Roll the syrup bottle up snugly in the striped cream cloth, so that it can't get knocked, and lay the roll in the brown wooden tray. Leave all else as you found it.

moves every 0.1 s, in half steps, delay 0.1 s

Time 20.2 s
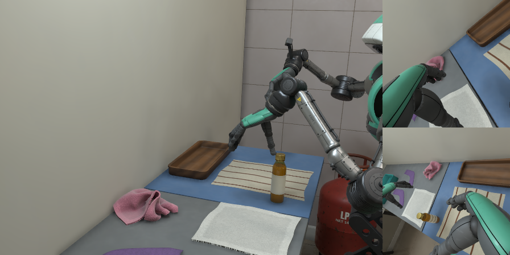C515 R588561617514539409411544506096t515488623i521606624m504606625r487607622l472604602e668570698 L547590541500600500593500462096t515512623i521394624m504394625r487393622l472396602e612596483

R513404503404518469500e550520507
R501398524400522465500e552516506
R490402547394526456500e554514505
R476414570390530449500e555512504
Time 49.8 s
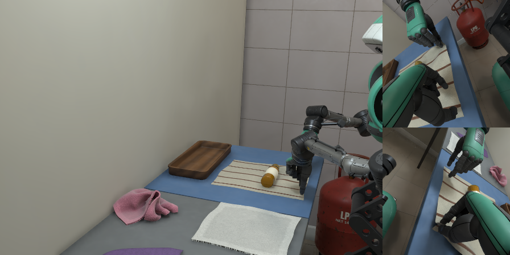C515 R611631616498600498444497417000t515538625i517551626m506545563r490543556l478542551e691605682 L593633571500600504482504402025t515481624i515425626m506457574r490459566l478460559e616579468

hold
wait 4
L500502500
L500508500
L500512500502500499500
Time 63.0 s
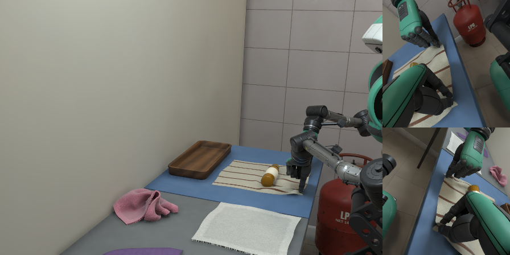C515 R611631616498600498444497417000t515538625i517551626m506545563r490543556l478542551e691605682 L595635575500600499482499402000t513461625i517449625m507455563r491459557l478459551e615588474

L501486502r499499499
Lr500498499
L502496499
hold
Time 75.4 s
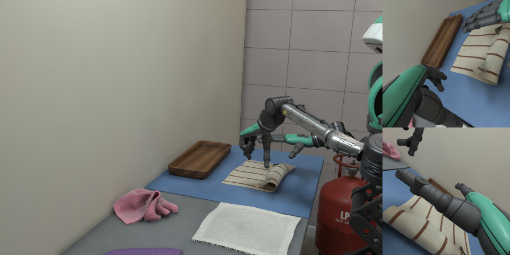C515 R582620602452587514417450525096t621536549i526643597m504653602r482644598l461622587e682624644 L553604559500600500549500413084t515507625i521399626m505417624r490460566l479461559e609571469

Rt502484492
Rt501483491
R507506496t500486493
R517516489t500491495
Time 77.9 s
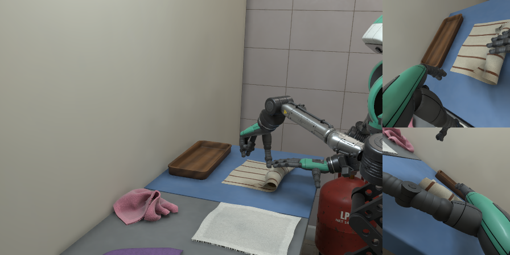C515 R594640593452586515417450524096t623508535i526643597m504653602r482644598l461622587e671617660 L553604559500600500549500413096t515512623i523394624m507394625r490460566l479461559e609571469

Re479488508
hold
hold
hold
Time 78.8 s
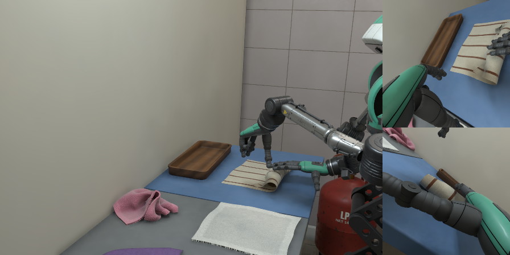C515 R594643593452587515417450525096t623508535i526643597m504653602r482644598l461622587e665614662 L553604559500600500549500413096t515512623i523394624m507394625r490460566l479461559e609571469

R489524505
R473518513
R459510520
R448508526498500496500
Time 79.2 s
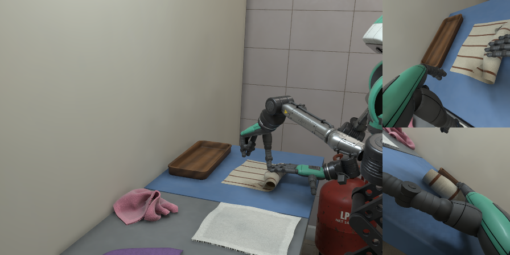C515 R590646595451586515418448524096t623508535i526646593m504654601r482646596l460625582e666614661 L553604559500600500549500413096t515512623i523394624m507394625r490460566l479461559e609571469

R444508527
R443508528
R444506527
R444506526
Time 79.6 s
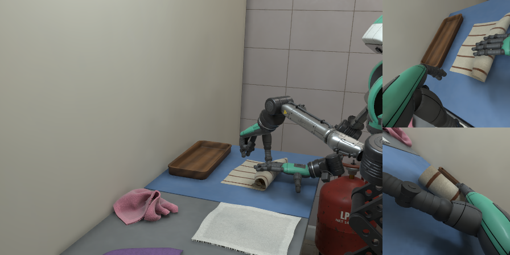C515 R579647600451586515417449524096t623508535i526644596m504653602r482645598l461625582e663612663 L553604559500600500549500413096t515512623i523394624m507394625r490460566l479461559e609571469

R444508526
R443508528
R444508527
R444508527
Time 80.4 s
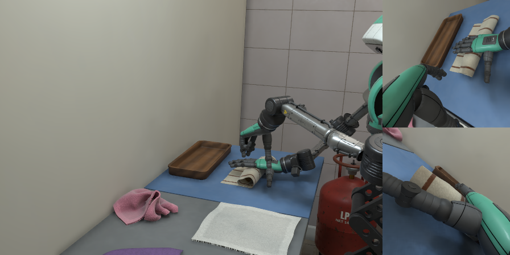C515 R557646610452586515417450525096t623508535i526643597m504653602r482645598l461622586e656608663 L553604559500600500549500413096t515512623i523394624m507394625r490460566l479461559e609571469

hold
hold
hold
R499490503
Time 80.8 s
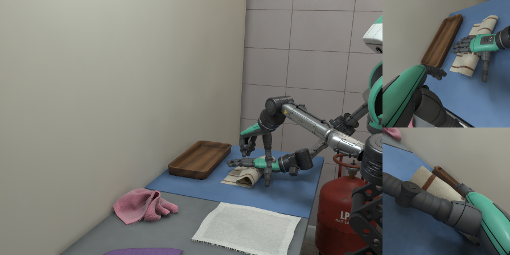C515 R556646610452586515417450525096t623508535i526643597m504653602r482645598l461622586e655608663 L553604559500600500549500413096t515512623i523394624m507394625r490460566l479461559e609571469

R501478502
R508460498
R522454491500502500500
R544462481
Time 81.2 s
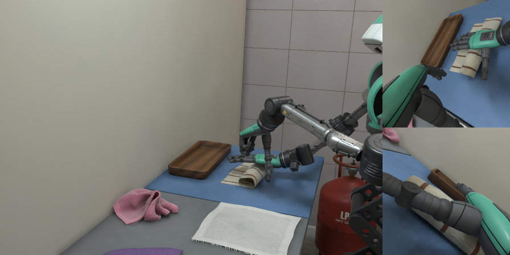C515 R558641610452587514417450525096t623508535i526643597m504653602r482645598l461622586e655607664 L552604560500600500549500413096t515512623i523394624m507394625r490460566l479461559e609571469

R560482473e515506504
R567494469e517508503
R562496472499500498500
R546506480
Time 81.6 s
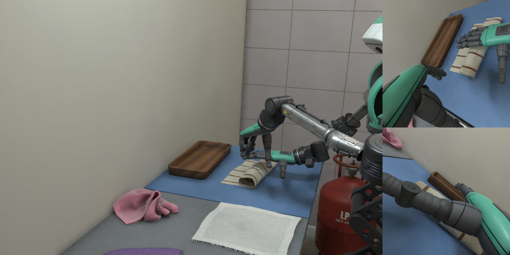C515 R570637604452587515417450525096t623508535i526643597m504653602r482645598l461622586e658608665 L553604559500600500549500413096t515512623i523394624m507394625r490460566l479461559e609571469

R528516489
R511514495
hold
R500500500
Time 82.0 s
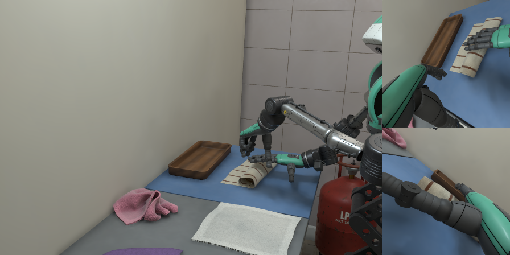C515 R575639602453587515417451525096t623508535i526643597m504653602r482645598l461622586e661611664 L553604559500600500549500413096t515512623i523394624m507394625r490460566l479461559e609571469

hold
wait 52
R499510498501502502500
R501530497501504502500
R500540496501504502500
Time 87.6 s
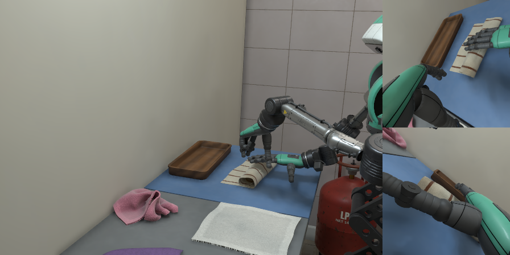C515 R575640602453587515417450526096t623508535i526643597m504653602r482645598l461622586e661611663 L553604560500600500549500413096t515512623i523394624m507394625r490460566l479461559e609571469

R501536497
R493526504
R478520511500500500500
R462512519500500500500
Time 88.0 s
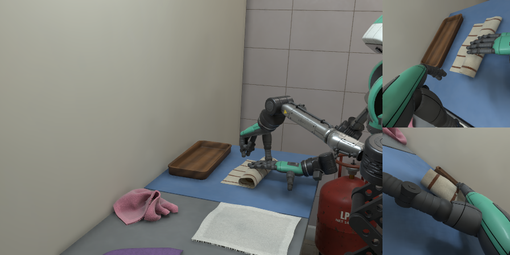C515 R574646602451586517419448527096t623508535i526646594m504653602r482646596l460625582e662612661 L553604559500600500549500413096t515512623i523394624m507394625r490460566l479461559e609571469

R453508523500498500500l500496505
R448508526500498500500
R446506527
R448506526498500501500
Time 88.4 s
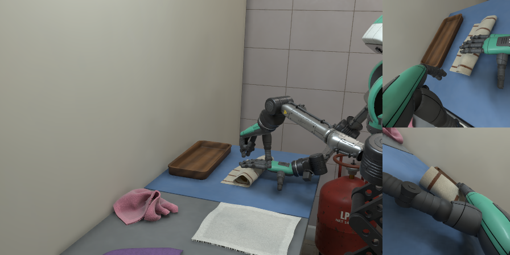C515 R565647607449584518420446526096t623508535i526644595m504653602r482645597l460625582e659611661 L553604560500600500549500413096t515512623i523394624m507394625r490460566l479461559e609571469

R448504526499500503500
R447504528499500503500
R447504528501500502500
R451504527502500504500
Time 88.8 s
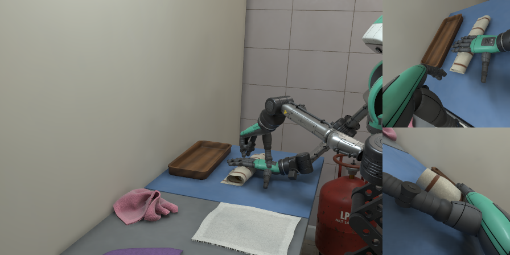C515 R554647612448583519421444526096t623508535i526644596m504653602r482645598l460623584e656609660 L553604559500600500549500413096t515512623i523394624m507394625r490460566l479461559e609571469

R457504521
R471504514
R486506507
R496506504498500501500
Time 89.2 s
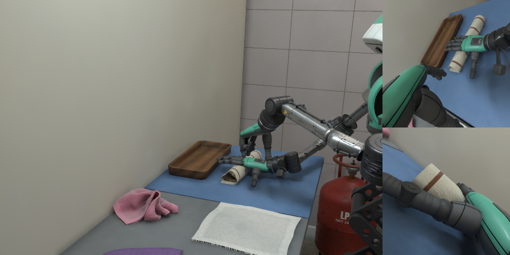C515 R546646616446582520422443525096t623508535i526643596m504653602r482645598l460622586e652608659 L553604559500600500549500413096t515512623i523394624m507394625r490460566l479461559e609571469

hold
hold
R500488500
R502474499
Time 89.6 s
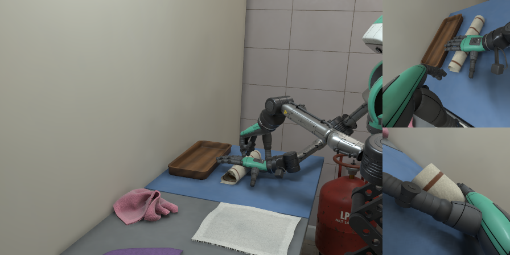C515 R545646617446582520422443525096t623508535i526643596m504653602r482645598l460622586e652608659 L553604559500600500549500413096t515512623i523394624m507394625r490460566l479461559e609571469

R509456496
R522452491497500499500
R543464479496500496500
R547484477496500493500e512504505
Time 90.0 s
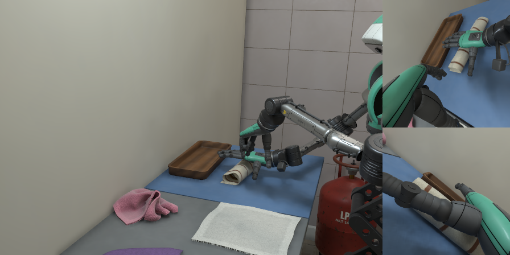C515 R547639616446582519422443525096t623508535i526643597m504653602r482645598l460622586e653607661 L553604560500600500549500413096t515512623i523394624m507394625r490460566l479461559e609571469

R527498487e504500503
hold
R500500500
hold
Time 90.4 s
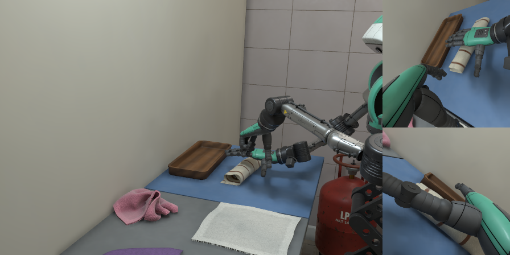C515 R553637613449584518420446526096t623508535i526643597m504653602r482645598l460622586e655608662 L553604559500600500549500413096t515512623i523394624m507394625r490460566l479461559e609571469

hold
R507500496
R520502490499500498500
R533502481498502496500
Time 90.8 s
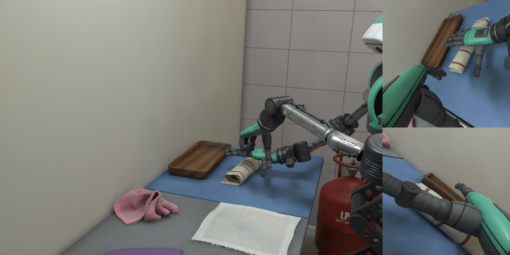C515 R554637612449584518420446526096t623508535i526643597m504653602r482645598l460622586e655608662 L553604559500600500549500413096t515512623i523394624m507394625r490460566l479461559e609571469

R546502475497502495500
R542508477497502495500
R527518487
R513516494499500498500
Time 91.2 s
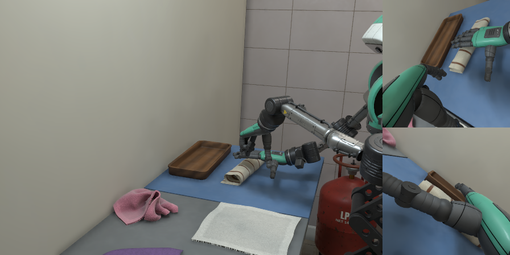C515 R562638608452586517419449528096t623508535i526643597m504653602r482645598l460622586e658610661 L553604559500600500549500413096t515512623i523394624m507394625r490460566l479461559e609571469

hold
hold
hold
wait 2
R499504498
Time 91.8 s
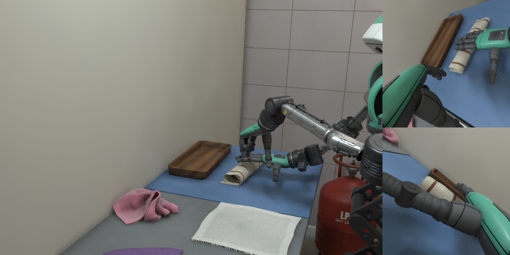C515 R564640607453587517418450528096t623508535i526643597m504653602r482645598l460622586e659611661 L553604559500600500549500413096t515512623i523394624m507394625r490460566l479461559e609571469

R499518498
R500530500
R500532500
R495528503
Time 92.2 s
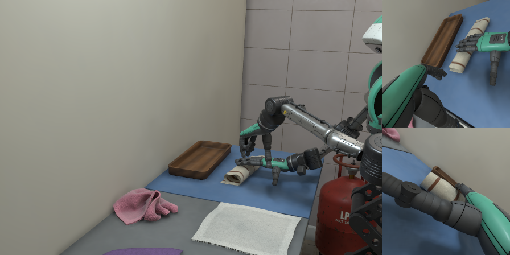C515 R563645607453586517418450528096t623508535i526644596m504653602r482645598l460622586e659612660 L553604559500600500549500413096t515512623i523394624m507394625r490460566l479461559e609571469

R482522509500502500500
R469516518500500500500
R454510525
R447508528497500499500
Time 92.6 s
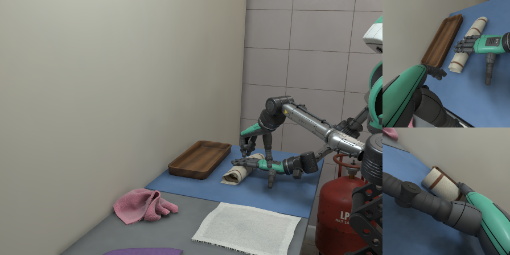C515 R559646609450585519420447528096t623508535i526645594m504654601r482646596l460626581e659612659 L553604559500600500549500413096t515512623i523394624m507394625r490460566l479461559e609571469

R447508528498500501500
R449508527499500503500
R447506528
R447506528499500503500
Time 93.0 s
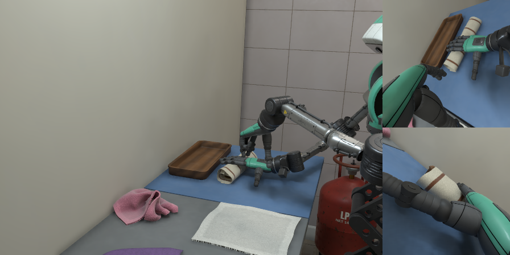C515 R547646615448583519421445527096t623508535i526644596m504653602r482645598l460625583e654610658 L553604559500600500549500413096t515512623i523394624m507394625r490460566l479461559e609571469

R446506531
R450506529499500503500
R456506524499500503500
R467506519
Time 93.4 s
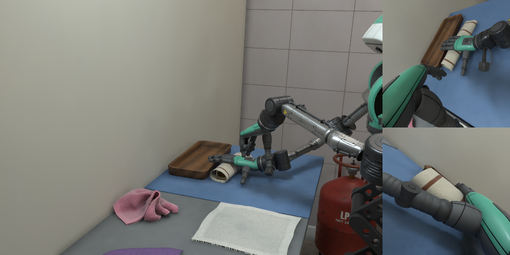C515 R536646621447582520422443527096t623508535i526643596m504653602r482645598l460623585e650607656 L553604559500600500549500413096t515512623i523394624m507394625r490460566l479461559e609571469

hold
R496506504498500501500
hold
hold
hold
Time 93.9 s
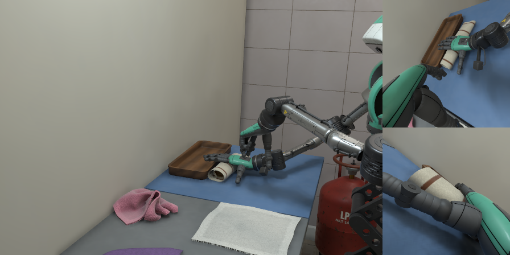C515 R533646622446582520422443526096t623508535i526643597m504653602r482645598l460623585e648606655 L553604559500600500549500413096t515512623i523394624m507394625r490460566l479461559e609571469

hold
R502484504t495534517l500500499 Lt500492502i500508502m500505500
R505464506t477565531
R520446522499500498500t448583535l500501499e514488542
R540444540498498496500t436567525e529486564 L501500502t499499500i501501500m500499500
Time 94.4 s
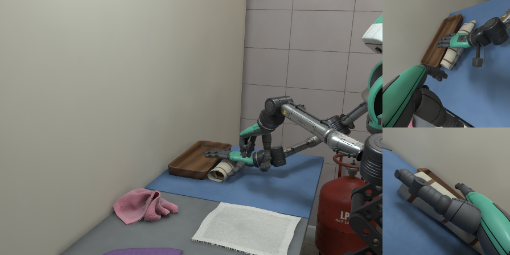C515 R534642623447582520422443527082t615551557i526643597m504653602r482645598l460622585e648606656 L553604560500600500549500413092t516506625i523401626m506398625r490460566l479461559e609571469

R560454559497496495500e551486580 L498500519501494502500t500496501i500501500m500502500
R573468571496496493500e567486585 L496504542501488502500t500500499
R578476577496496491500e574478586 L493506568501482502500t500497500m500502500
R579478579497496490500e576468583 L490508588504478503500t500490501i500504500m500505500r500500498l500500498
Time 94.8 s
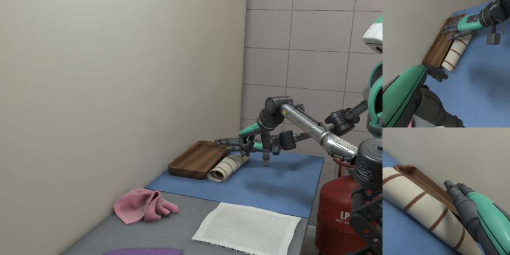C515 R547633636449584517420446526030t558603575i526643597m504653602r482645598l460623585e658603672 L552605565499600501554501416088t515503625i523402626m506400625r490460566l479461559e607576473

R581476578498496492500e580460576 L487510600504474504500t500499500i500499500m500501500r499500500l501500500
R581476578498496492500t499500500e585450572 L489510604504472504500t500504500m500501500r500500501l500500501
R579476579496496491500e586442567 L490510605503472505500t500507499i500498499
R578476577496496491500e587432560 L490510605503472505500
